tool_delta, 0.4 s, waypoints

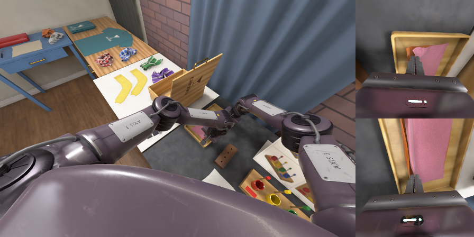R 328 719 454, -17 97 20, -62 -26 74, 2. L 188 720 339, -6 96 29, -62 -26 74, 2. Base. Camera 752, 0 84 55, 100 0 0

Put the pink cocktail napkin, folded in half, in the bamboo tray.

R499502500500500500501 L500500500500500500501 B500500500
